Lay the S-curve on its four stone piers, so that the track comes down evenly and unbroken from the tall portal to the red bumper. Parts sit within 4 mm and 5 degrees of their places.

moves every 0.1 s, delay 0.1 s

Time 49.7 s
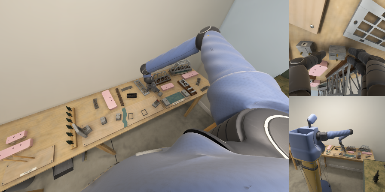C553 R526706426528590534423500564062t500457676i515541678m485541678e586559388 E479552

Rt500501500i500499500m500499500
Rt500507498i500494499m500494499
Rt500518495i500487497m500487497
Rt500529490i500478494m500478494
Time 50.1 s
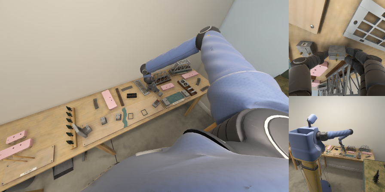C553 R526706426528590534423500564045t500466676i515533678m485534678e586559388 E479552

Rt500527491i500478494m500478494
Rt500527491m500478494
Rt500525491m500479494
R499497499t500524492i500480495
R499492499t500523493m500480495
R499485498500499500500i500481495m500481495
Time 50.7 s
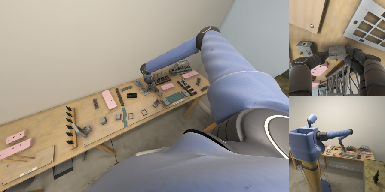C553 R526705426528590534423500564042t500468676i515532678m485532678e586559388 E479552

R496476493499495502500t500522493
R493470488498489505500t500522493i500483495m500482495
R487471480498482509500t500521493m500483495e545484486
R482477473499478513500m500483496e555489481
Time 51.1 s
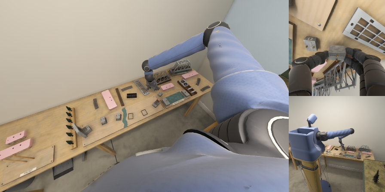C553 R524696423520591535416497555042t500468676i515532678m485532678e593553386 E479552

R480483470501475515500t500520494e562497475
R479488470503474515500e563506471
R479492469506473513500e558513469
R478493470508472511500i500484496m500484496
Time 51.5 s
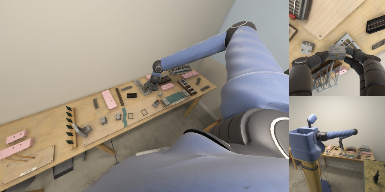C553 R514690411488591539405479521042t500468676i515532678m485532678e615551377 E479552

R478496469509472508500e547527470
R478495470511473505500t500519494e537525475
R478497469511473500500i500485496e519516487
R476497469510472495500
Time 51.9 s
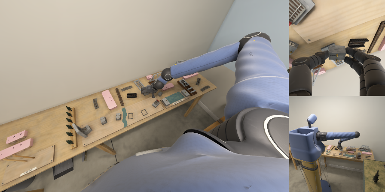C553 R504688399465584541406471479042t500468676i515532678m485532678e631559367 E479552

R474498469509472493500
R474499468509472492500e494508505
R476499468509473492500e493513503
R476499468508473492500
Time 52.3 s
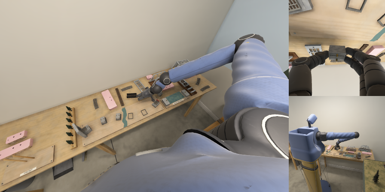C553 R494687386458583536421487440042t500468676i515532678m485532678e629561369 E479552

R475500469506472491500
R474500469504472490500
R473500468501472490500e465489521
R473501468499472491500e463488520
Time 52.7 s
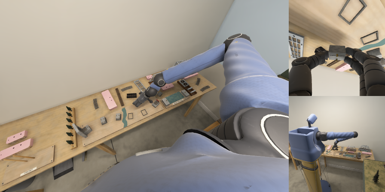C553 R483688373457586525452501413042t500468676i515532678m485532678e619563375 E479552

R472502467497472493500e463490518
R473504465496473495500e466496515
R473508466497475498500e469503512
R474511468498478501500e477510509
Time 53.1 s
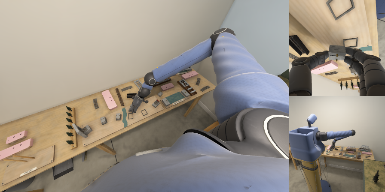C553 R472690358458591504491501400042t500468676i515532678m485532678e602559383 E479552

R482514477499485503500e486514503
R491515488500491502500e495515500
R497509495e502510499
R499503497500499501500e505506498
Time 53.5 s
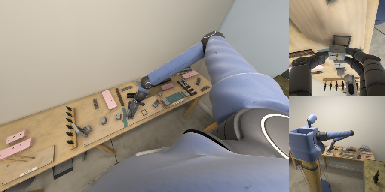C553 R465697350456590495511500401042t500468676i515532678m485532678e594564386 E479552

Re504500499
R499499499
hold
hold
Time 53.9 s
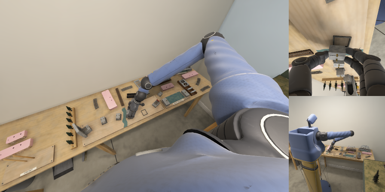C553 R465697350456589495511500401042t500468676i515532678m485532678e593565386 E479552

R502501496
R506504494
R509507492500500499500
R509508492
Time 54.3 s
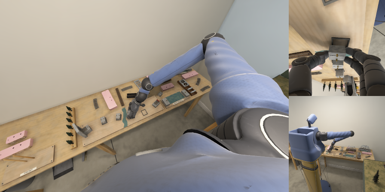C553 R467698349456590495511500401042t500468676i515532678m485532678e595566385 E479552

R505507494
R501505497
R500504499
R500504499
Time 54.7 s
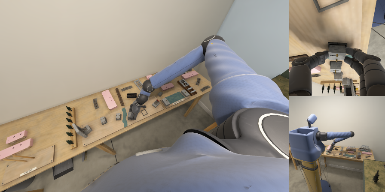C553 R469702347456590495511499401042t500468676i515532678m485532678e595568385 E479552

hold
R499500499
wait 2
Rt500515496i500488497m500488497
R499498499t500506499i500495499m500495499
Rt500499500i500501500m500501500
R500497499t500498500i500502500m500502500
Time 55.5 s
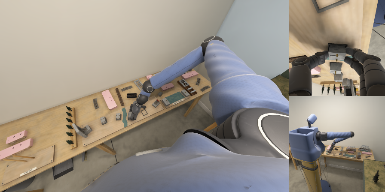C553 R469703347456590494511499401043t500467676i515532678m485532678e595569385 E479552

R500493499t500497500i500503500m500503500
R500487499t500496500i500504500m500504500
R500475498t500494500i500506500m500505500e505482500
R501464499i500504500
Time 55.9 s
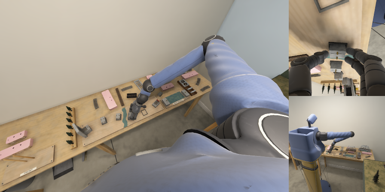C553 R469700347456590495511499401050t500464676i515536678m485536678e596567384 E479552

R505458504
R511459509
R519471515500499499500m500501500e529476490
R525486521502498498500e529483488
